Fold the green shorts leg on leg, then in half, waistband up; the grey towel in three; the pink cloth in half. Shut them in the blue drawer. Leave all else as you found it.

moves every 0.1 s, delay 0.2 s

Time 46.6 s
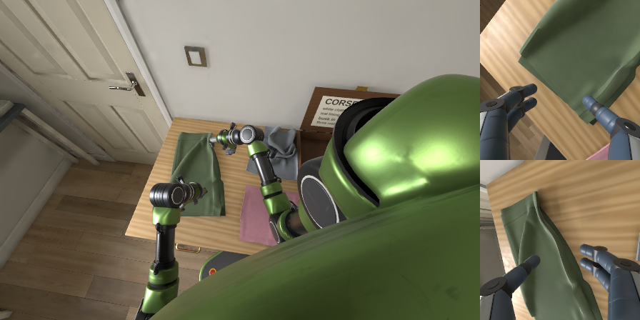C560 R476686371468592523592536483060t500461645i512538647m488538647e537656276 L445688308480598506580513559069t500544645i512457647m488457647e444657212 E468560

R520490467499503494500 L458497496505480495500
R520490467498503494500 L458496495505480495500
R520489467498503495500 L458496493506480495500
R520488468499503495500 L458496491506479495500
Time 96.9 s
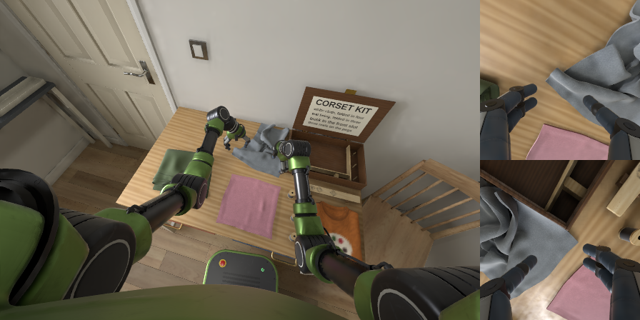C558 R545697366500600503536503407070t500456646i512543647m488543646e553653261 L494697393502600503600498502070t500544645i512457647m488458647e457638306 E508558

R500514498 L499514500
R500514498 L500514499
R500514498 L500514498
R500515499500500500500 L500514499
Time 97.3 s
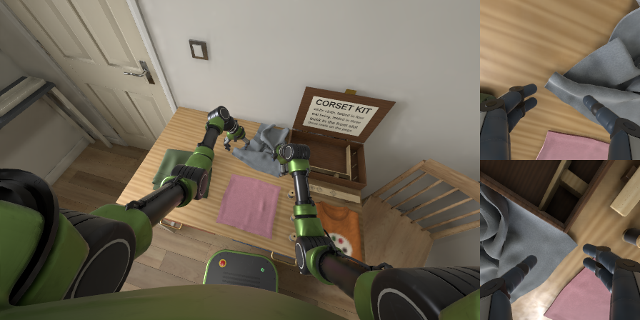C558 R545702365499600502536502407070t500456646i512543647m488543646e553654260 L494703394502600500600497493070t500544645i512457647m488458647e457634311 E508558

R500515499 L500514498
R500513499 L500512499
R500509499 L500510499
R500505499
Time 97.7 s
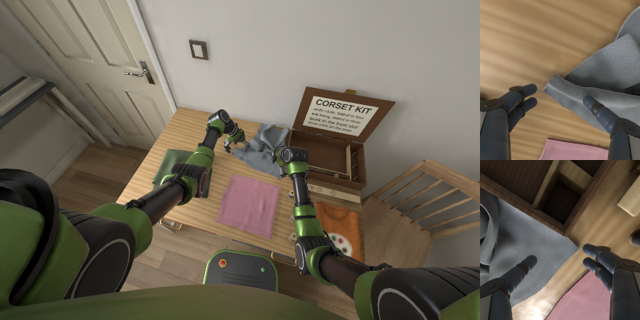C558 R545708365499600502536502407070t500456646i512543647m488543646e553654260 L494708394503600500600497493070t500544645i512457647m488458647e457633313 E508558

L500502499
hold
hold
R499500499 L499499497500505501500
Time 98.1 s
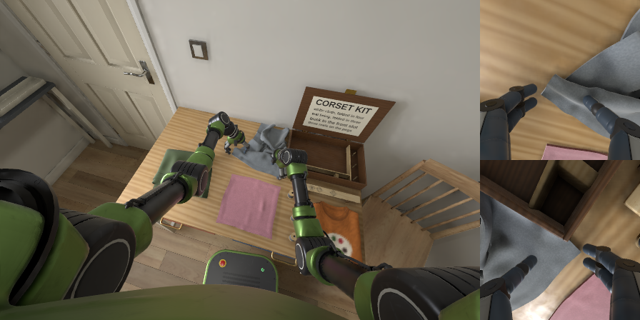C558 R545710365499600502536502407070t500456646i512543647m488543646e553654260 L494710394503600500600497493070t500544645i512457647m488458647e458632313 E508558

R500501499 L499500496500510501500
R500502499 L499500495500514501500
L499501495500514500500
L499501496500510500500
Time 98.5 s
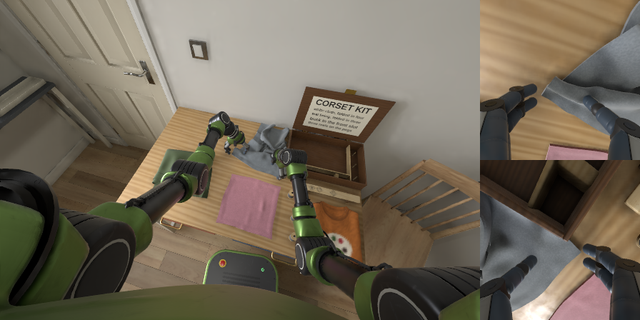C558 R545711365499600502536502407070t500456646i512543647m488543646e553654260 L494711394502600500599498488070t500544645i512457647m488458647e458632314 E508558

hold
L499499498500502500500
hold
L500499498
